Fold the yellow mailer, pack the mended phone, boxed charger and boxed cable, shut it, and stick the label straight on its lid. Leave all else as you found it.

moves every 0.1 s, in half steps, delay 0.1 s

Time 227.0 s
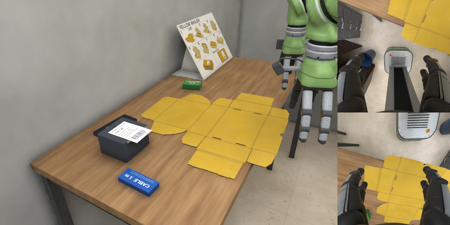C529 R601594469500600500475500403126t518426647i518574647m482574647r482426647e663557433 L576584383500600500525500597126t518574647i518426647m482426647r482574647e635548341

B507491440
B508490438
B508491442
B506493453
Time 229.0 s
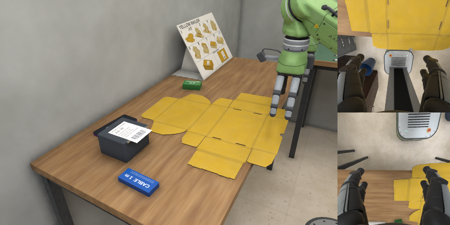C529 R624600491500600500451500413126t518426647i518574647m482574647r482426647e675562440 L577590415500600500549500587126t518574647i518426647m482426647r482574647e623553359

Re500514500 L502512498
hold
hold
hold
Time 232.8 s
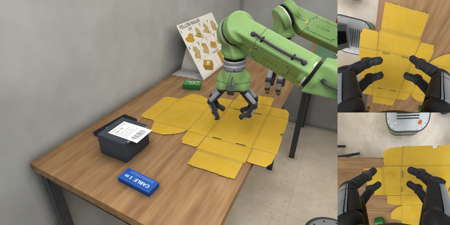C529 R592605473501600500451500413067t518454646i518537645m482537645r482463645e660564446 L541603422503600504403502524053t518539642i518471631m482471631r482529631e599561375

R455502473i500503500m500503500r500497500 L449510509500424498500t500492497i500505498m500505498r500495498
R455500473 L449510509499422496500t500496504i500513495m500513495r500487495
R457500472 L451512508499422496500t500505503i500500501m500500501r500500501
R457500472 L451512508499422496500t500501496
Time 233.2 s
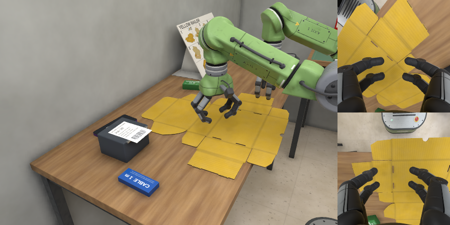C529 R581605467501600500451500413069t518457646i518543645m482543645r482457645e652564446 L529606424504600505406505468037t518529634i518475629m482475629r482525629e589562379

R455500473 L449510509499424496500t500499495
R456500475 L443512510501432496500
R460500476 L441514510502442498500t500498499i500506497m500506497r500494497
R476500483 L460508506500464500500t500491496i500515493m500515493r500485493
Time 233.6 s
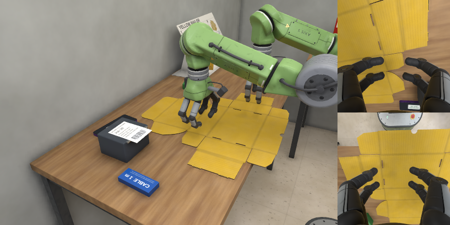C529 R571606461501600500451500413069t518457646i518543645m482543645r482457645e644563446 L517609426505600506437508423041t518529631i518472631m482472631r482528631e579560383

L486502503500486500500t500499500i500499500m500499500r500501500
L502498500
hold
R502498500
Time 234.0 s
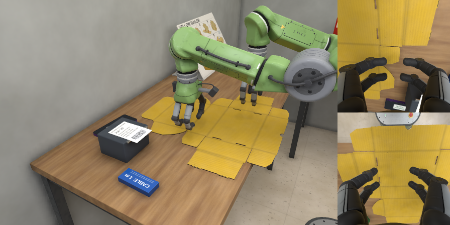C529 R568606459500600500451500413069t518457646i518543645m482543645r482457645e642563445 L512610427505600507451509413034t518526630i518476629m482476629r482524629e575557384

hold
R500506500 L500502500
R502534500 L502510502
R504564499 L504520501
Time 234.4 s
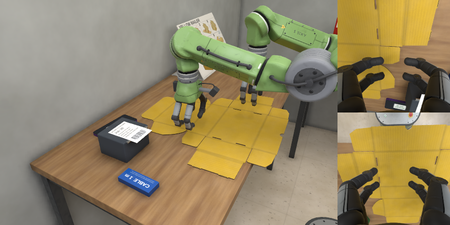C529 R568606459500600500451500413069t518457646i518543645m482543645r482457645e641563445 L512610427505600507451509413039t518528631i518473630m482473630r482527630e575557384

R504578499 L504526501
R502578500 L505526503
R502564498500502502500 L503526504502500502500
R502546500 L502524502
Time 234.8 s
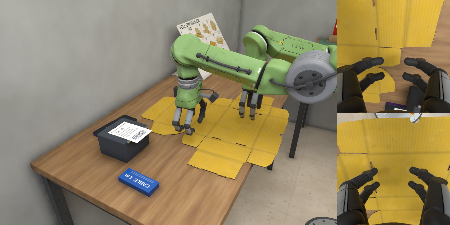C529 R568622459501600500451500413069t518457646i518543645m482543645r482457645e643570445 L512616428505600507451509413039t518528631i518473630m482473630r482527630e576559384

R504530499 L504514499
R504522499 L504504499
R506524499
R506526501i500501501r500501501
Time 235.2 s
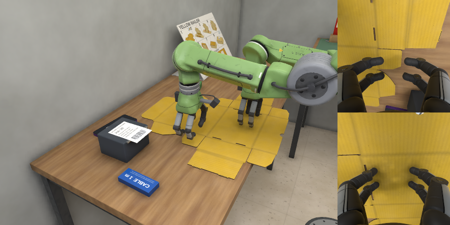C529 R568627458499600500450500413069t518457645i518542644m482542645r482456645e644572445 L513619428504600508451509413039t518528631i518473630m482473630r482527630e576560384

Rm500501501
hold
Ri500502502m500502501
hold
Rr500502501 L498504500
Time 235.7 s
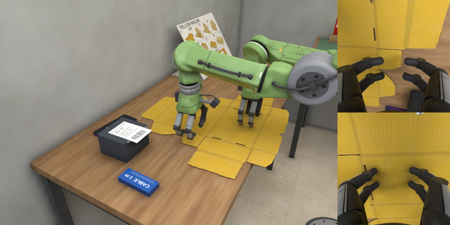C529 R568627458499600500450500413069t518457645i518542644m482542645r482456645e643572445 L513619428504600508451509413039t518528631i518473630m482473630r482527630e576559384

Rm500502501r500502502 L498526500
L498548498498500500500
Ri500503502m500503501r500502502 L500552500
L500542502
